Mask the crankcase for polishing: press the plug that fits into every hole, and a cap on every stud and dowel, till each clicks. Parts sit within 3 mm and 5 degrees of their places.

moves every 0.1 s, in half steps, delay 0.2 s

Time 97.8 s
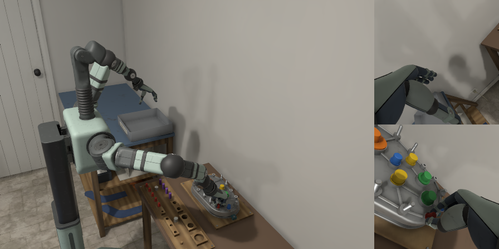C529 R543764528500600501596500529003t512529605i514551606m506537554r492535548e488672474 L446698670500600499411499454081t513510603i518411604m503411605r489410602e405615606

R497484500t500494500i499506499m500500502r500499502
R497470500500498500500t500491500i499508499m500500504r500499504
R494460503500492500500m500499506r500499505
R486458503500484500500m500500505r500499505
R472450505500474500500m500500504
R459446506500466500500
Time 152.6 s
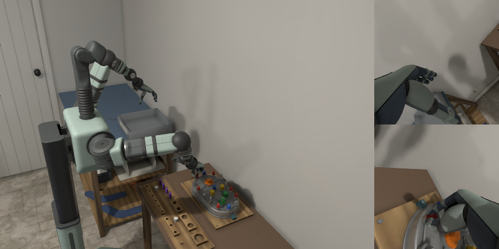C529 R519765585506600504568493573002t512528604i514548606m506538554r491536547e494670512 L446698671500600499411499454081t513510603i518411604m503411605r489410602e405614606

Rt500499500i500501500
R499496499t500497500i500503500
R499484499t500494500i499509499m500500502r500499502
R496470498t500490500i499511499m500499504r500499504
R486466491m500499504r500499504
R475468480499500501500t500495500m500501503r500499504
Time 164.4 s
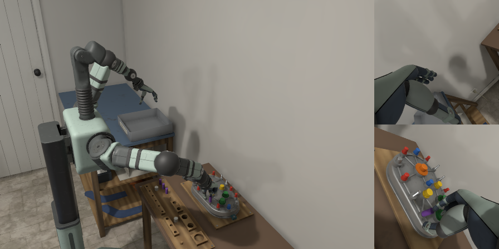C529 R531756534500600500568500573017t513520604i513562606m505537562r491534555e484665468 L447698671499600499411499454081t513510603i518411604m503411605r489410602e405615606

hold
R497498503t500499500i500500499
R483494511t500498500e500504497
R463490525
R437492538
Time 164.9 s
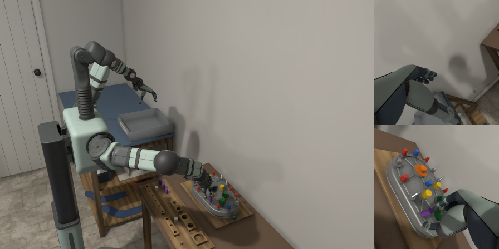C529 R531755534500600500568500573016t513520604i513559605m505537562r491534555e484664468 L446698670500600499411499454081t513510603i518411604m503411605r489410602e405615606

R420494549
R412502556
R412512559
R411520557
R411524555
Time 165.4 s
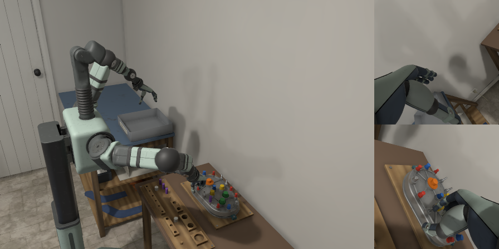C529 R516754544500600500568500573018t513518604i513561605m505537562r491534555e485662472 L446698670500600499411499454081t513510603i518411604m503411605r489410602e405614606

R411526555
R413530553e526518594
R415538553e523534602
R424544548e516540606
R440542538
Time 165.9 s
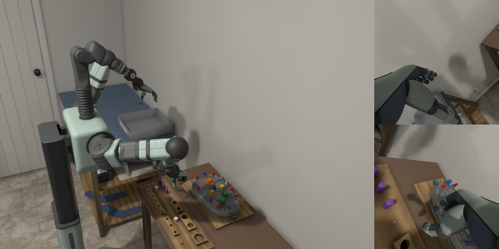C529 R493761559500600500568500573018t513518604i513561605m505537562r491534555e492663492 L446698671500600499411499454081t513510603i518411604m503411605r489410602e405615606

R458532526
R479518512
hold
hold
hold
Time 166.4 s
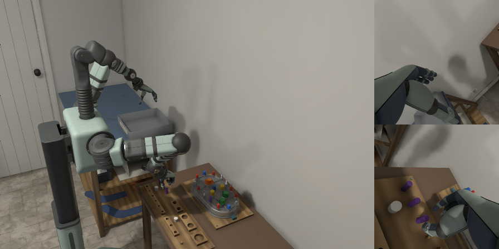C529 R479770569500600500568500573018t513518604i513561605m505537562r491534555e494672512 L446698671500600499411499454081t513510603i518411604m503411605r489410602e405614606

R499498499
hold
R499506499t500504500i500498500
R499520499t500505500i500496500
R497526497t500505500
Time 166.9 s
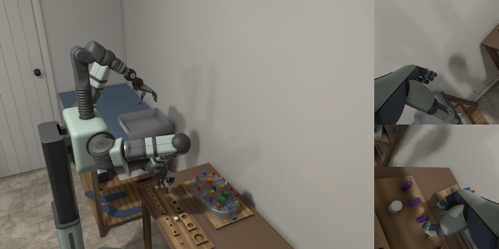C529 R480770569500600500568500573018t513518604i513561605m505537562r491534555e494672512 L446698671500600499411499454081t513510603i518411604m503411605r489410602e405614606

R497524497t500504500i500496500
R499516499t500504500i500496500
Rt500504500
Rt500504500i500496500
Rt500504500i500496500
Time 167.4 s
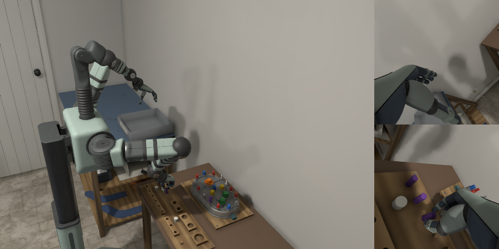C529 R480776568500600500568500573009t513525604i513555605m505537562r491534555e495676512 L446698671500600499411499454081t513510603i518411604m503411605r489410602e405614606

Rt500504500i500496500
Rt500504500i500496500
R500500500t500501499i500499499
Rt500505498i501495498m500500498r500500499
R499490499t500507498i501494498m500500497r500500497
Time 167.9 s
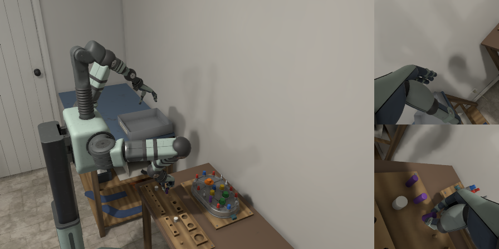C529 R480776568500600500568500573003t513528605i513551606m505537562r491534555e495676512 L446698671500600499411499454081t513510603i518411604m503411605r489410602e405614606

R499468499
R504454496m500500497
R517452492r500500498e498462472
R537450484i501494498m500500497r500500498e497462448
R560442476r500500498
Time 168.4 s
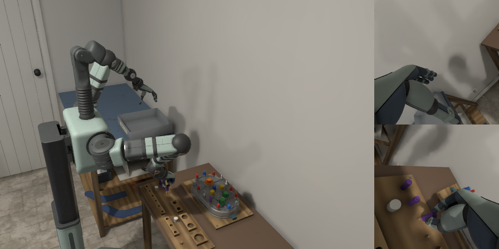C529 R481769568500600500568500573002t513529604i513551605m505537559r491534552e495672511 L446698671500600499411499454081t513510603i518411604m503411605r489410602e405614606

R577440468
R589444462t501506498m500500498r500501498
R596454461
R596462461
R598470461
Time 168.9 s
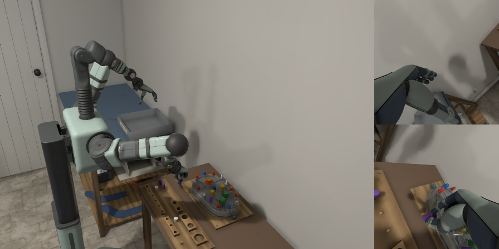C529 R499755560500600500568500573002t513529604i513551605m505537556r491534549e491661492 L446698671500600499411499454081t513510603i518411604m503411605r489410602e405614606

R598482461
R587492467e496514476
R566500473
R540506484
R516512493
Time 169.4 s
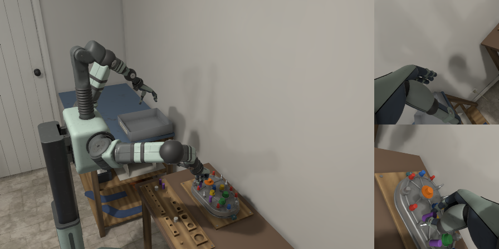C529 R524750551500600500568500573002t513529604i513551605m505537555r491535549e487660479 L446698671500600499411499454081t513510603i518411604m503411605r489410602e405614606

R500510500
R497504500
hold
hold
R494502497501500499500
R493504496
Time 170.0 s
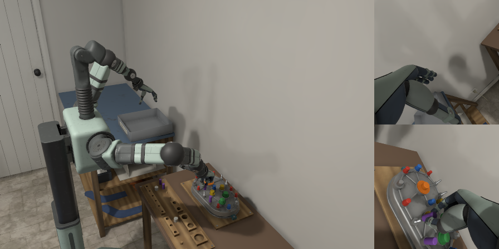C529 R528752549500600500568500573002t513529604i513551605m505537555r491535549e488662478 L446698671500600499411499454081t513510603i518411604m503411605r489410602e405614606

R493504496501500499500
R496504498
R497508500
R499512501
hold
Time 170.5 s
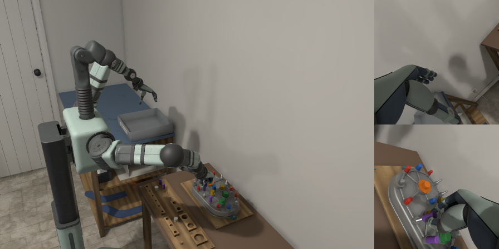C529 R527753548501600501568499573002t513529604i513551605m505537555r491535549e488663477 L446698670500600499411499454081t513510603i518411604m503411605r489410602e405614606

hold
hold
hold
R497508500
R497520500
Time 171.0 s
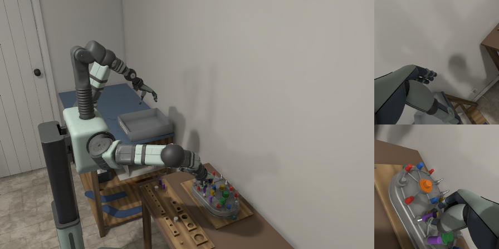C529 R527755549501600501568499573002t513529604i513551605m505537555r491535549e488664478 L446698671500600499411499454081t513510603i518411604m503411605r489410602e405614606

R499526499
R497522500
R497512500
hold
hold
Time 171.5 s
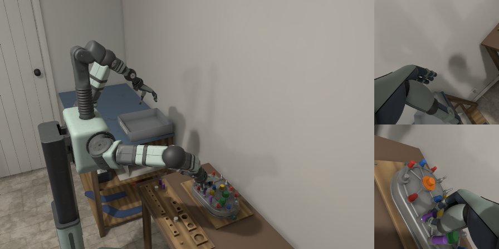C529 R527760549501600501568499573002t513529604i513551605m505537555r491535549e489666479 L446698671500600499411499454081t513510603i518411604m503411605r489410602e405614606

R497500500t501505499i500496499m500500499r500501499
Rt500502500i500499500m500500499r500501500
Rt500499500i500501500m500500501r500499500
Rm500500501r500499501
Rt500499500i500501500
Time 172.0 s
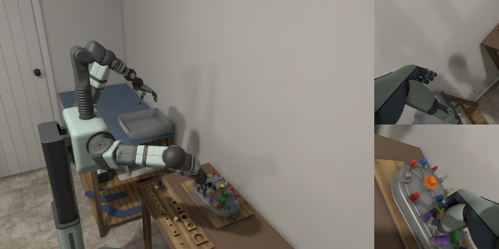C529 R527761549501600501568499573003t513529604i513551605m505537554r491536548e490667480 L446698671500600499411499454081t513510603i518411604m503411605r489410602e405614606

R499494499t500499500
R499474499t500497500i500503500
R496458498t500493500i500506500m500500502r500500502
R486470488499500501500m500499503r500499504
R476494478t500495500m500499504r500499505
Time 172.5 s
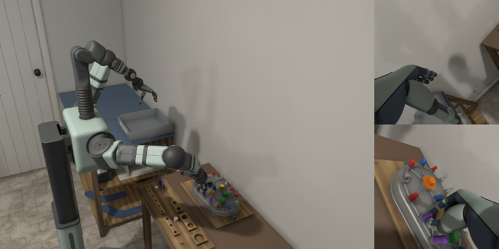C529 R528759548501600501568499573006t513527605i513553605m505537555r491535549e489665479 L446698671500600499411499454081t513510603i518411604m503411605r489410602e405614606

R482514481m500500505
R492524491
R496530496r500500501
R493536493i499501501r500500501
R493538490m500500501
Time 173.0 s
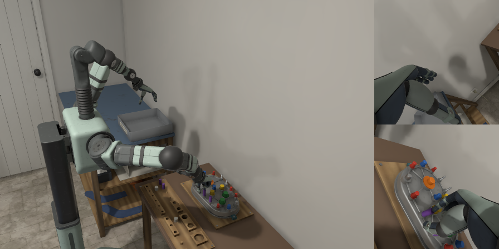C529 R525757546501600501568499573014t512521604i513558605m505537561r491534554e487664475 L446698670500600499411499454081t513510603i518411604m503411605r489410602e405614606

R493534490i499504502
R493520490i499506502
R493504490i499507502e500498503
R496492493i499507502e497494497
R499484496
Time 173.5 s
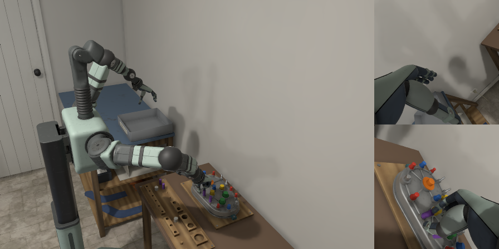C529 R525757546502600503568497573013t512520605i513555604m505537562r491534555e488665476 L446698671500600499411500454081t513510603i518411604m503411605r489410602e406615607

R497484500i500504501
Ri500498500
hold
Ri500497499
hold
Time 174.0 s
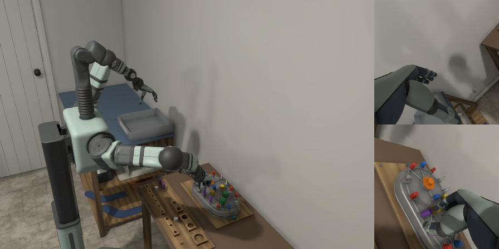C529 R524755545500600500568500573016t512520605i512562606m505537562r491534555e487664474 L446698670500600499411499454081t513510603i518411604m503411605r489410602e405614606

hold
R500500500
hold
hold
hold
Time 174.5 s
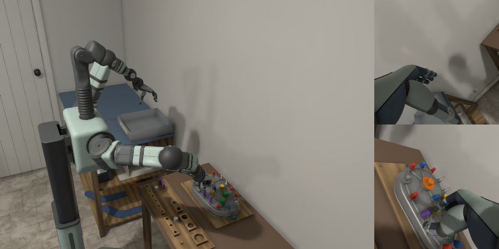C529 R525755545500600500568500573015t512520605i512559605m505537562r491534555e487664475 L446698671500600499411499454081t513510603i518411604m503411605r489410602e405614606

R481494509t500497500i500502500
R463490522
R441490537
R424496548i500501500
R415504553
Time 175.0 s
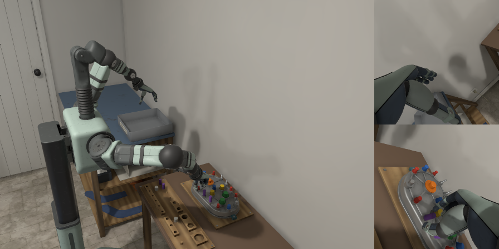C529 R520754548500600500568500573018t512518605i512560605m505537562r491534555e487663476 L446698670500600499411499454081t513510603i518411604m503411605r489410602e405614606

R414512555
R415520553e520504575
R414524552e518510588
R414526552e515516599
R417530552e509522608
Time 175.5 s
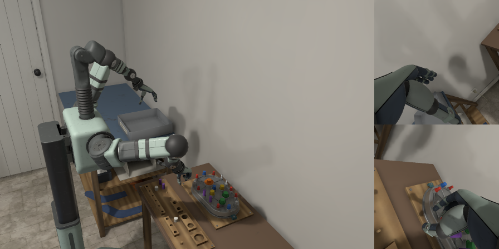C529 R499757562500600500568500573019t512518604i512561605m505537562r491534555e491661490 L446698671500600499411499454081t513510603i518411604m503411605r489410602e405614606

R420538549e502532612
R427544545e495540607
R443540536e493542585
R460532522
R479518509
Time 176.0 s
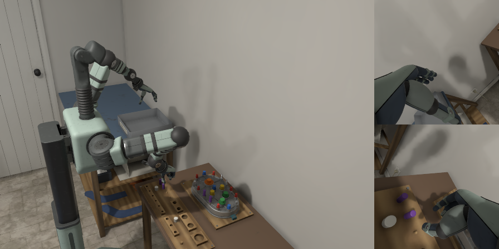C529 R479767576500600500568500573019t512518604i512561605m505537562r491534555e493667518 L446698671500600499411499454081t513510603i518411604m503411605r489410602e405615606

hold
hold
hold
hold
hold
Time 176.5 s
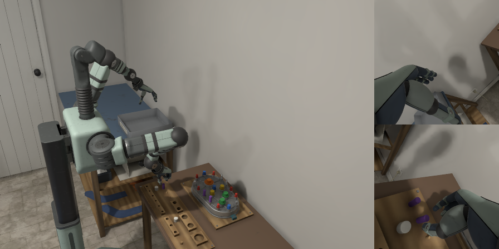C529 R475770578500600500568500573019t512518604i512561605m505537562r491534555e492672526 L446698671500600499411499454081t513510603i518411604m503411605r489410602e405614606

hold
R499498496
hold
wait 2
R497514500t500504500i500496500
R497526500t500505500i500495500
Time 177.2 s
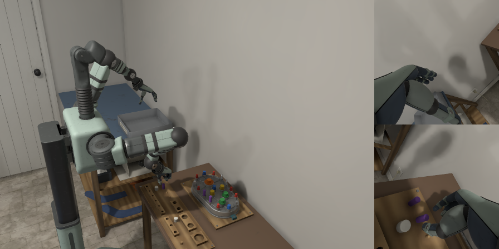C529 R475770577500600500568500573019t512518604i512561605m505537562r491534555e492672525 L446698671500600499411499454081t513510603i518411604m503411605r489410602e405614606

R499526499t500505500i500495500
R499518499t500505500i500494500
R497510497t500504500i500494500
R496504498t500504500i500494500
Rt500504500i501494500
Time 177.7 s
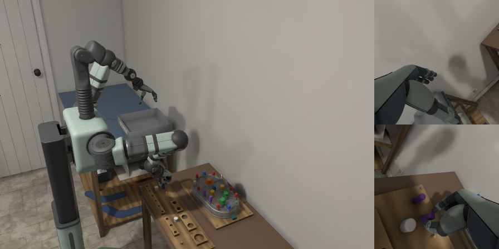C529 R475775578500600500568500573011t512523605i513556606m505537562r491534555e492676526 L446698671500600499411499454081t513510603i518411604m503411605r489410602e405614606

Rt500504500i501494500
hold
R499500499t501504499i501495498m500500499
Rt501507498i501492497m500500497r500500498
R499498499i501493497
R499478499t500509497i501491497m500500497r500500497
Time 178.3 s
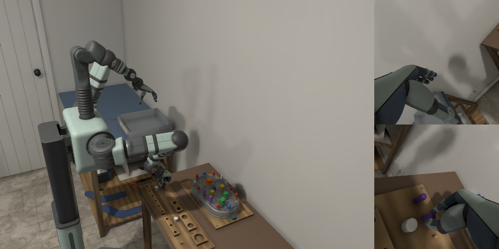C529 R475776578500600500568500573004t513527605i513549606m505537562r491534555e492677526 L446698671500600499411499454081t513510603i518411604m503411605r489410602e405614606

R501458499m500500497
R513454499r500500498
R530460496
R555456494t501508498m500500497r500500498e507462444
R577452493e506460431
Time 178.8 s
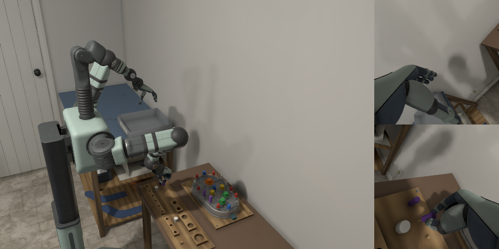C529 R476770578500600500568500573003t512527604i513548606m506537558r491534552e492671525 L446698671500600499411499454081t513510603i518411604m503411605r489410602e405614606

R591454493e504470427
R596460494t502509498m500500498r500501498
R601466492
R601470492
R601474495
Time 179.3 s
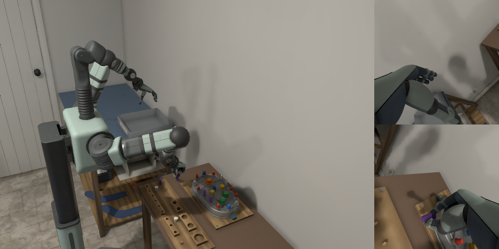C529 R496758576500600500568500573003t512527605i513548606m506537555r491534550e493662508 L446698671500600499411499454081t513510603i518411604m503411605r489410602e405614606

R599476494
R601478492
R603480492
R602482494e505518511
R602486494e507524519
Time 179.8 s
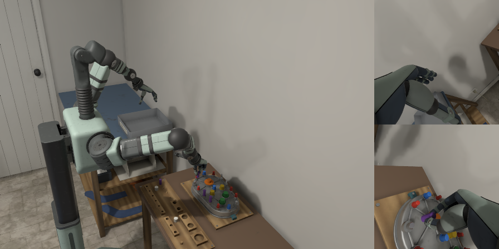C529 R523752574500600500568500573003t513527605i513548606m506537554r491535548e492660502 L446698671500600499411499454081t513510603i518411604m503411605r489410602e405614606

R599494494e508530534
R596498494e508536543
R578504495e506540541
R557506496e504536533
R528510495e502526523
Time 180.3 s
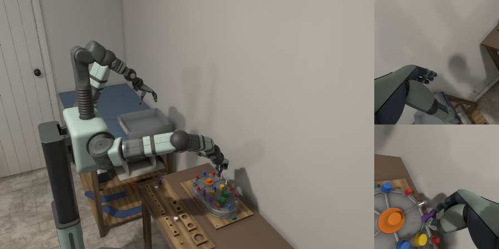C529 R551749573499600500568500573003t513527605i513548606m506537554r491535548e494666507 L446698671500600499411499454081t513510603i518411604m503411605r489410602e405614606

R507510499e501518513
R496508498e501514504
R497502500
hold
hold
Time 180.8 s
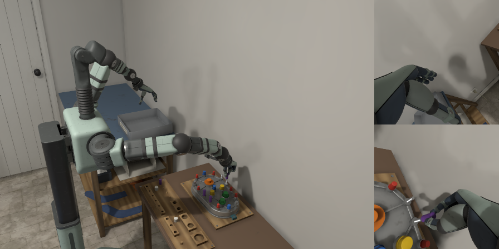C529 R558752572500600500568500573003t513527605i513548606m506537554r491535548e495672511 L446698671500600499411499454081t513510603i518411604m503411605r489410602e405614606

hold
hold
R496496498
hold
hold
hold
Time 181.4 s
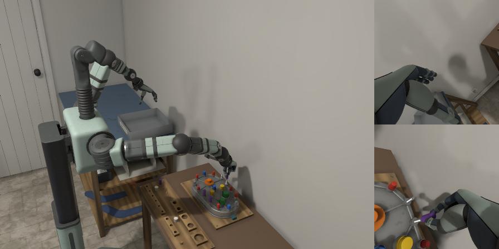C529 R558752572500600500568500573003t513527605i513548606m506537554r491535548e495672511 L446698671500600499411499454081t513510603i518411604m503411605r489410602e405614606

R497502500
R497504497501500501500
R497510497
R499514499
R497512500
hold
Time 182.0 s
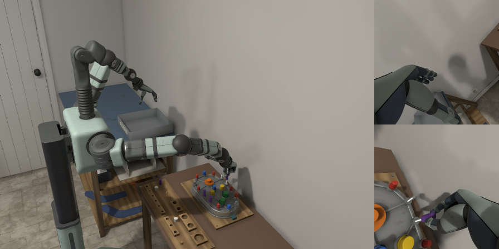C529 R558753572499600501568500573003t513527605i513548606m506537554r491535548e495673511 L446698671500600499411499454081t513510603i518411604m503411605r489410602e405614606

hold
hold
R496508498
R497518497
R499524499
R497522500
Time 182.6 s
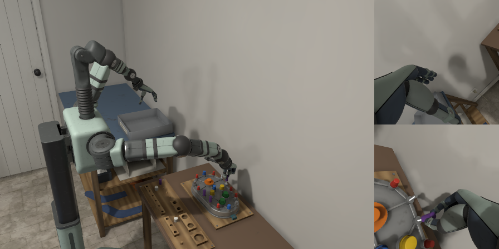C529 R558756572499600501568500573003t513527605i513548606m506537554r491535548e495674512 L446698671500600499411499454081t513510603i518411604m503411605r489410602e405614606

R497514500
hold
hold
hold
Rt500505499i501496499
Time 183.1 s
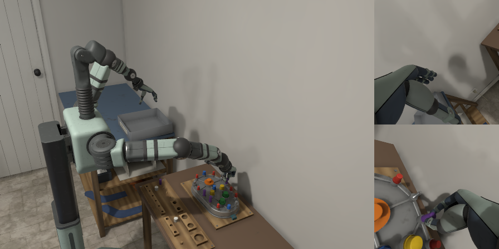C529 R559760572499600501568500573003t513527605i513548606m506537554r491535548e495678513 L446698671500600499411499454081t513510603i518411604m503411605r489410602e405614606

R497500500t501500500i500499500
Rt500499500i500501500
hold
R497496497t500499500i500501500
R497492497t500499500i500501500
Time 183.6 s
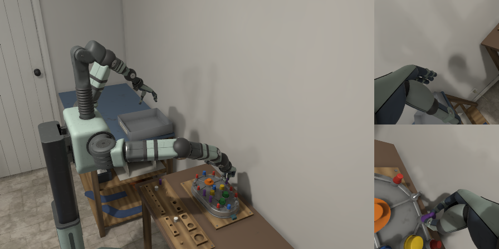C529 R558760572499600501568500573005t513526605i513550606m506537554r491535548e495678513 L446698671500600499411499454081t513510603i518411604m503411605r489410602e405614606

R497474497t500495499i499505499
R494458497499500499500t499493499i499509499m500501503r500499503
R482468487m500500503r500499505
R472492477t500498500i500505500
R478514480m500498504r500500504
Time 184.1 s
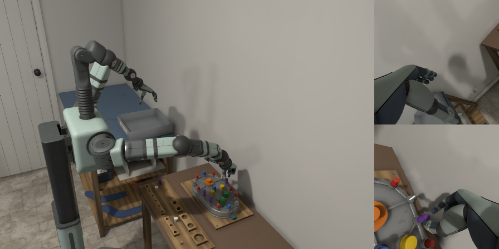C529 R558755572500600500568500573013t513521604i513556605m506537555r491534550e495674511 L446698671500600499411499454081t513510603i518411604m503411605r489410602e405614606

R490526490
R494536494m500500505r500500502
R493542493
R492544491m500500502
R492540489m499500501
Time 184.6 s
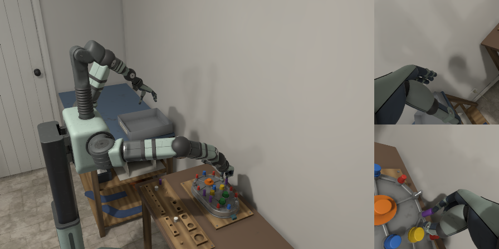C529 R555757569502600502568497573014t513520604i513556604m506536561r491534555e495673507 L445698671500600499411500454081t513510603i518411604m503411605r489410602e405614606

R493522493i500504502
R494502494i500505503
R496490496
R496482498
R494482500i499504501
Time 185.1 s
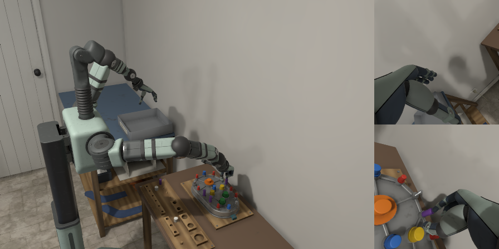C529 R555756569501600501568499573014t513520604i513557605m505536562r491534555e495673507 L446698671500600499411499454081t513510603i518411604m503411605r489410602e406615607

Ri500499499
Ri500498499
hold
R500500500
hold
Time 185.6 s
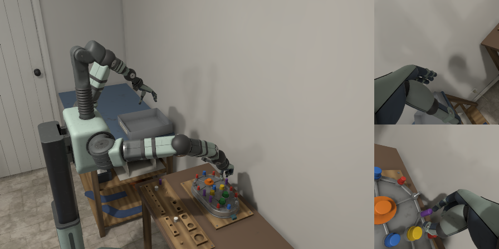C529 R554754569500600500568500573015t513520604i513559606m505536562r491534555e495670507 L446698671500600499411499454081t513510603i518411604m503411605r489410602e405614606

R487496501t500498500i500502500
R466490505
R440488510t500498500
R416490517e496478482
R401494520e496480484
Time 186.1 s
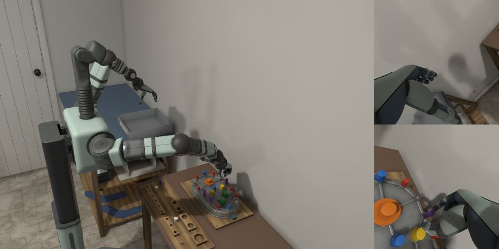C529 R551754570500600500568500573018t513518604i513561606m505536562r491534555e494669506 L446698671500600499411499454081t513510603i518411604m503411605r489410602e405614606

R393500522e496484493
R393508522e497490503
R393512522
R393514522
R392516520
